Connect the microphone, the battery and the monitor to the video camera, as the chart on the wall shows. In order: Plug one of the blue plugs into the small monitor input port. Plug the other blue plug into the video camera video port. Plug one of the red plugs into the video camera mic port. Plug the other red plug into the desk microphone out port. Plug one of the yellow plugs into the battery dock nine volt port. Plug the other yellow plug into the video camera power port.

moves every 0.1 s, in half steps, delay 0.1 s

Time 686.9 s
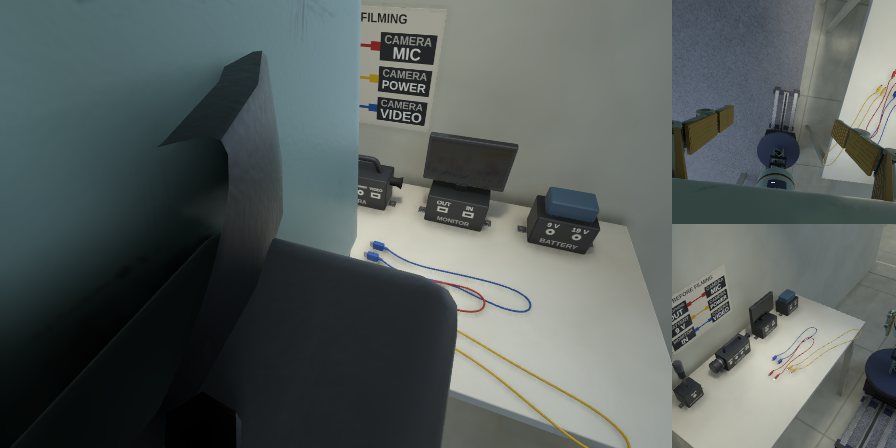C541 R489554256500600500536500593176e586410224

hold
B502500497
B506500490
B512500479
B519500469
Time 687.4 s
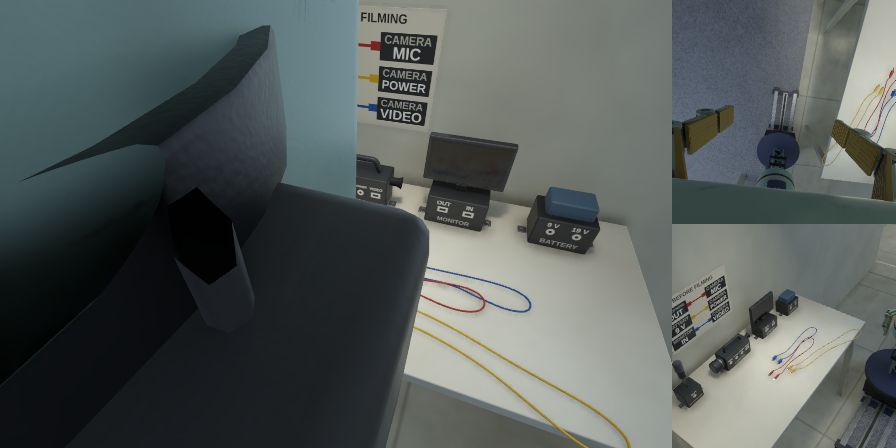C541 R489554260500600500537500593176e586410225

B526501459
B531502450
B536502441
B541504434
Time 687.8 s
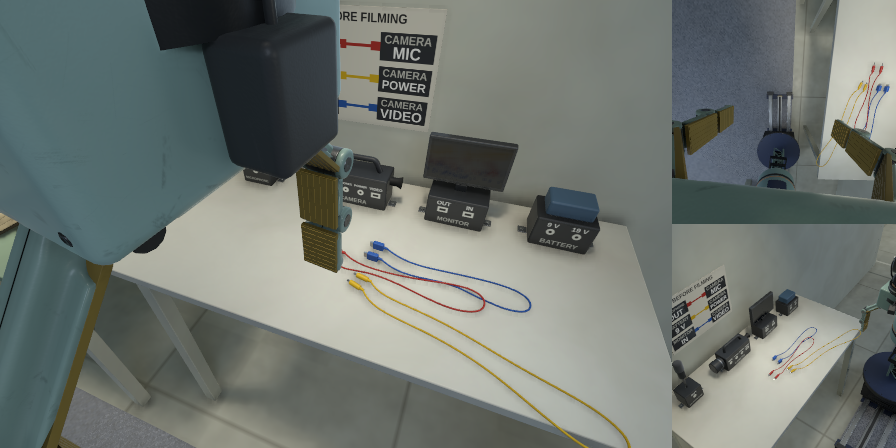C541 R487554285500600500549500587176e580410237

B546508429
B548511425
B550514421
B550517419
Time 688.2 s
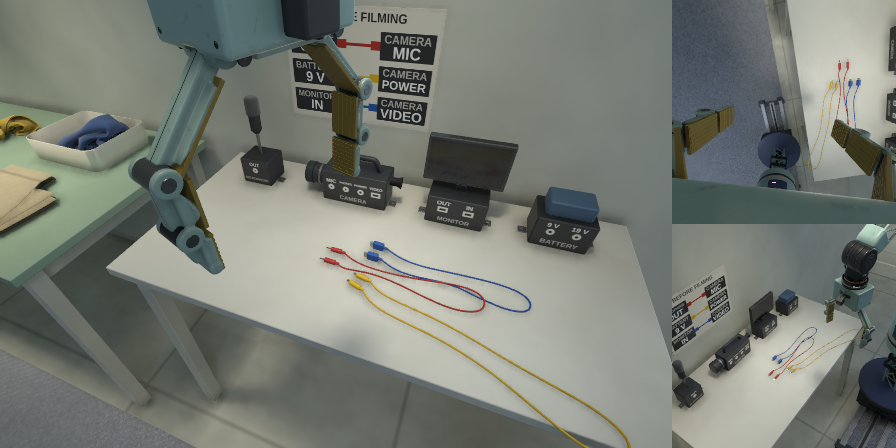C541 R490554325500600499567501574176e570410258

B550520419
B548522420
B544525422
B540526425
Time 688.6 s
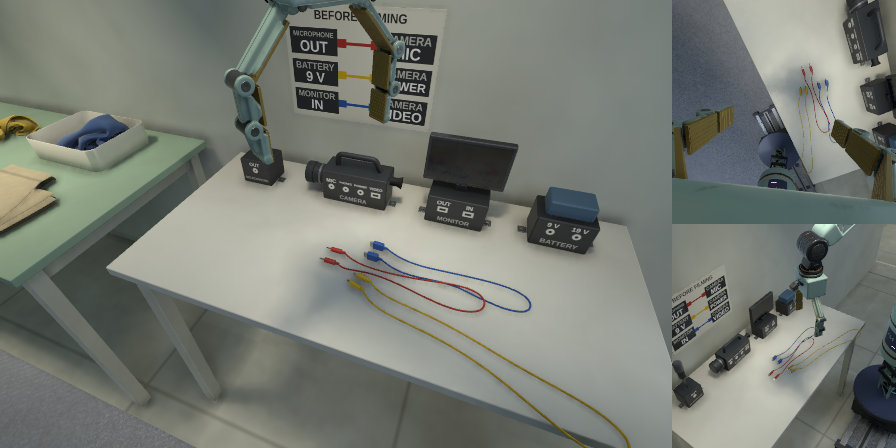C541 R499554363499600499583501556176e562410280

B536526430
B531525437
B526523445
B521520453
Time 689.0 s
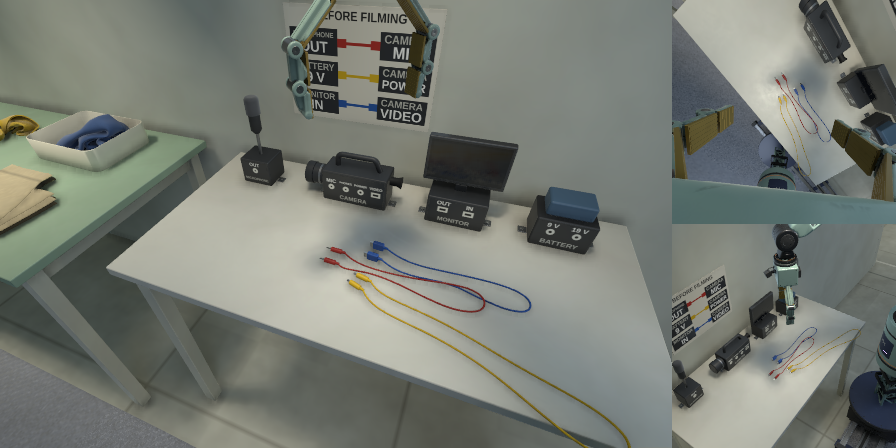C541 R513554389499600499592501539176e558410296

B516517462
B511513472
B506508483
B502503493
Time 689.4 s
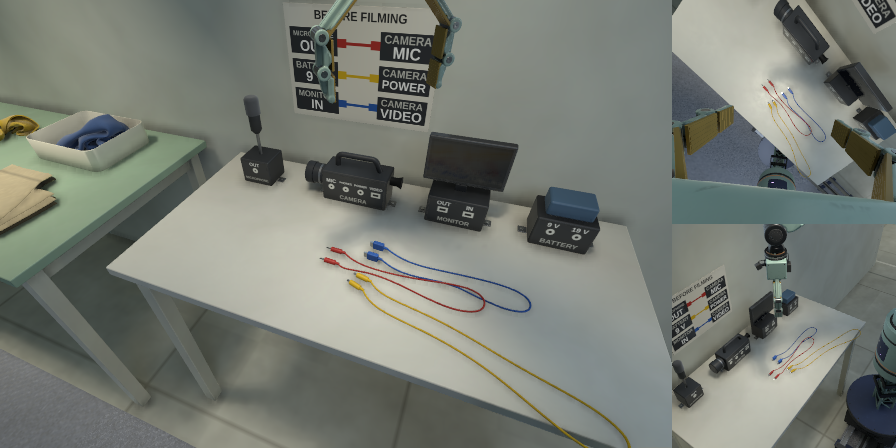C541 R521554399499600499596501529176e556410303

hold
hold
hold
hold
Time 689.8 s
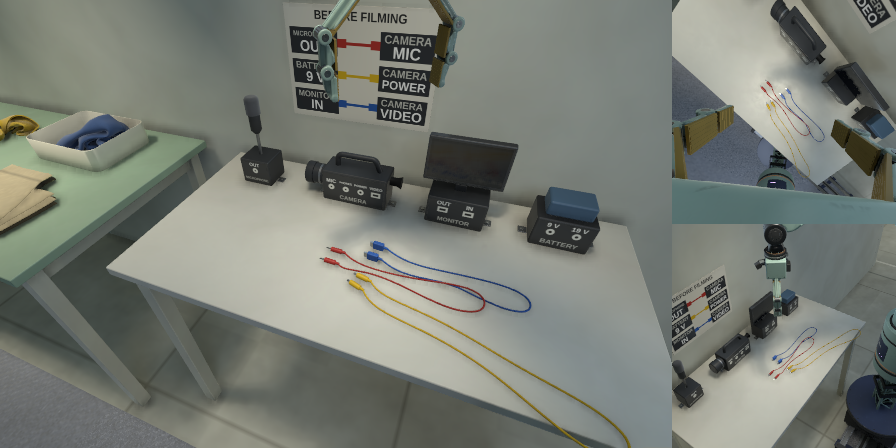C541 R522554399500600500596500529176e556410303

hold
R500504500
R500514500e500514500
R500528500e500530500
R500542500e500542500
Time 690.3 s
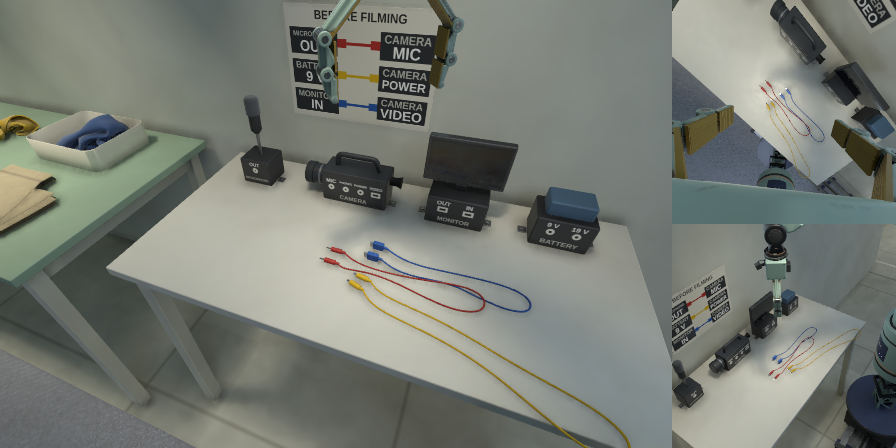C541 R522555400500600500596500528176e556411303

R500552500e499544504
R500552500e499544504
R500544500e500542500
R500540500e500542498
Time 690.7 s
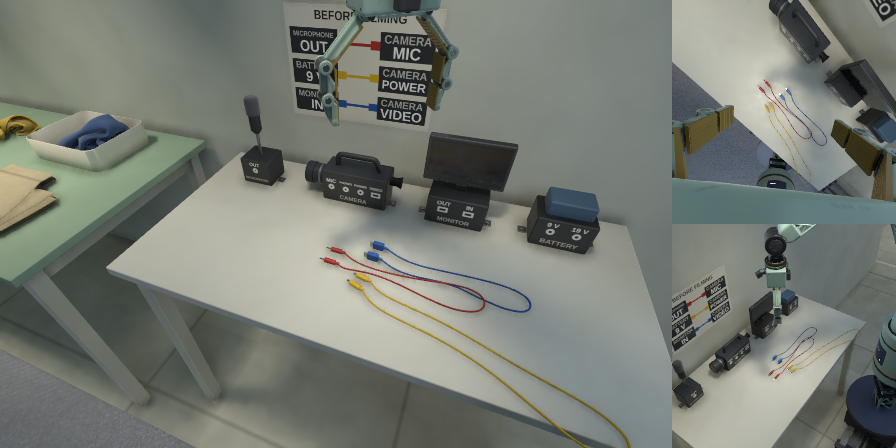C541 R522566400500600500596500528176e556420304

R500540500e500542498
R500542500e500542500
R500542500e500542500
R500542500e500542500
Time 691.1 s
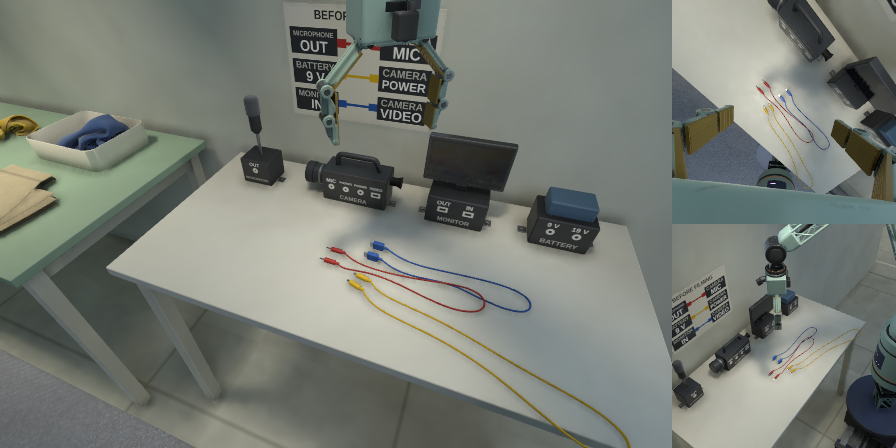C541 R522575400500600500596500528176e556429304

R500540500e500542498
R500534500e501540494
R500522500e503532495
hold
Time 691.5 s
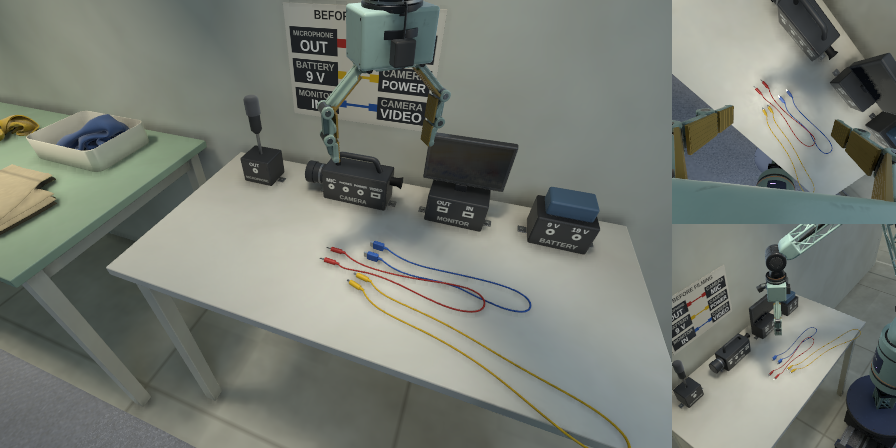C541 R522583400500600500596500528176e556438304

hold
hold
hold
hold
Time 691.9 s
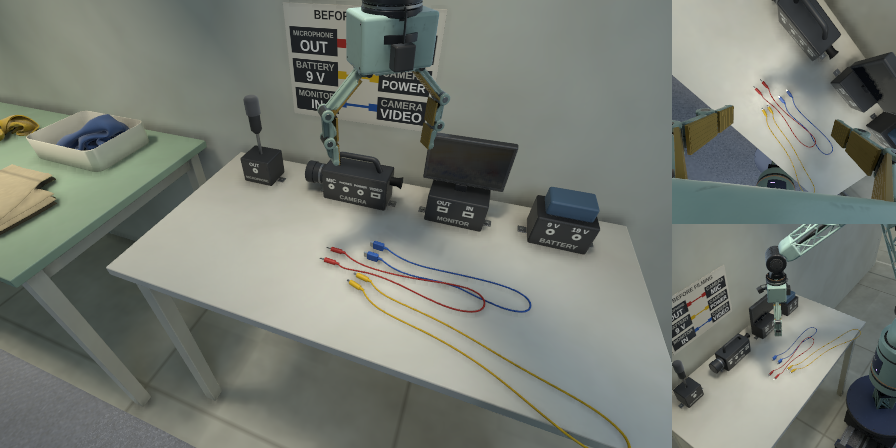C541 R522584400500600500596500528176e556440303

R499532494503488495460
R498566489507476489460
R497588487512462484460
R501590486517452481460
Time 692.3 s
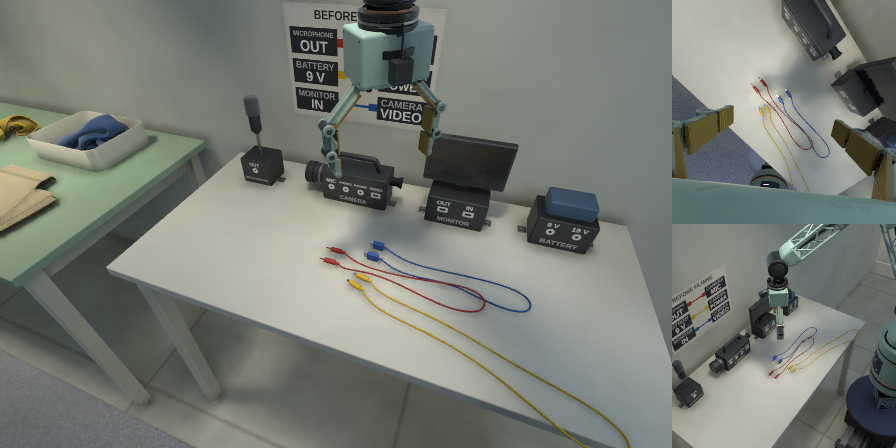C541 R522591399503600502593496537174e554441305

R500592484519448482460
R499592487521450482460
R499576487519456488460
R497560489518464492460
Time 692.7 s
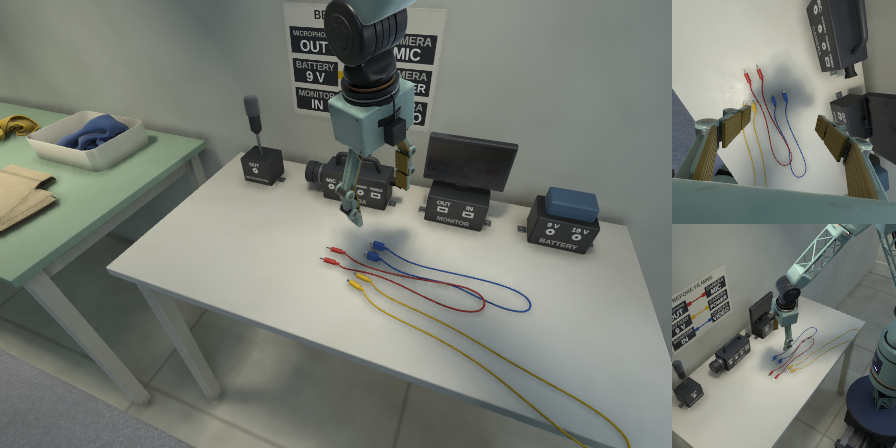C541 R522611396514598516573479565119e546444307

R498552491516470494460
R496552491514472495460
R498546491511476497460
R500540492509482498466
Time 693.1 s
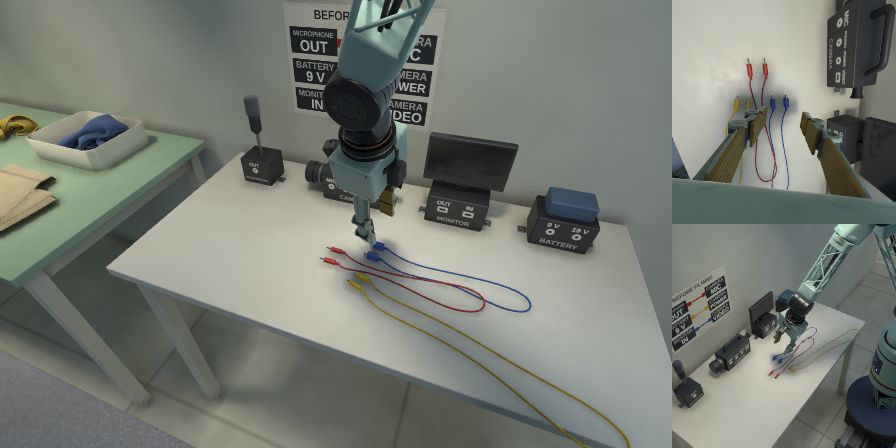C541 R522623394513594531554467578061e541446309

R499536494509484498500
R499532496507486498500
R498532493506488499500
R498546493
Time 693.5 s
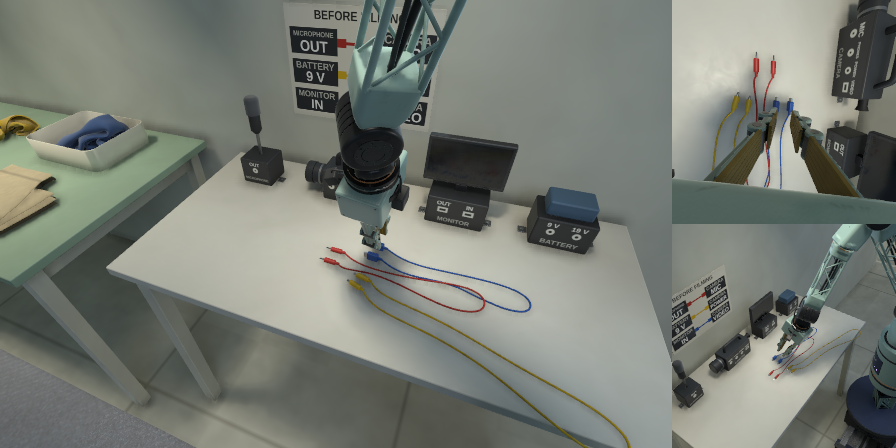C541 R521631393511592538543461582027e538449312

R499550496
R498540500
R500522500
hold
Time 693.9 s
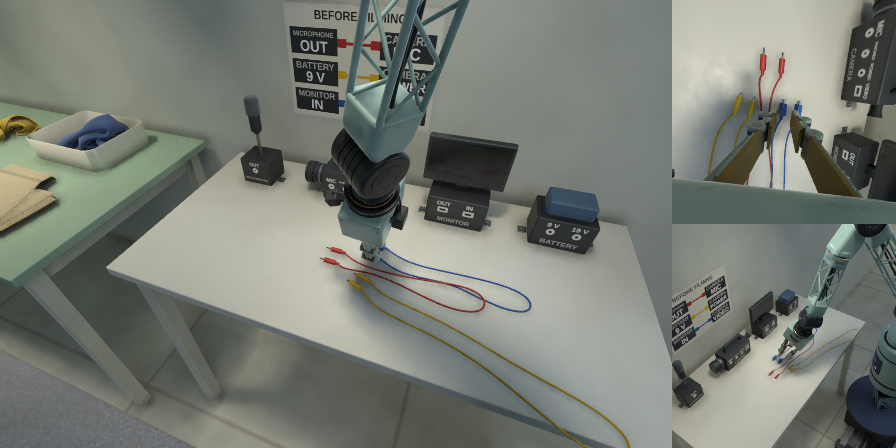C541 R521640392510591539540460582027e534454319

R500502500
hold
hold
hold
hold
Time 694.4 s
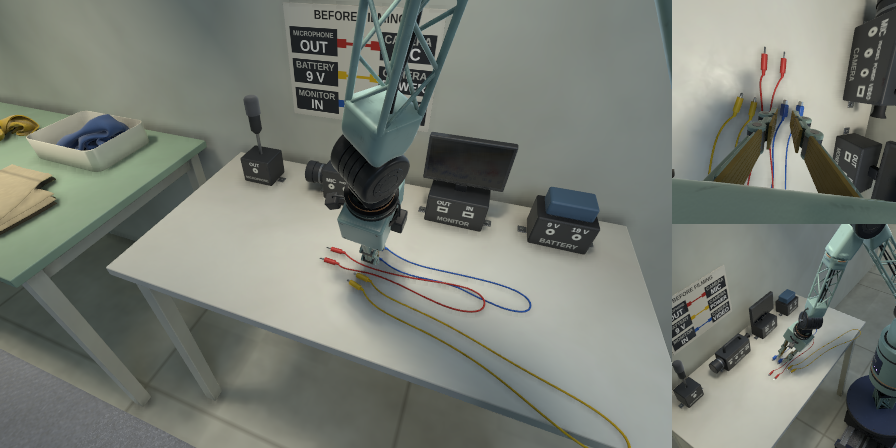C541 R521641392510591539541460582027e534454320

hold
R500508502500498500495
R499516504
R501520504
R500516502
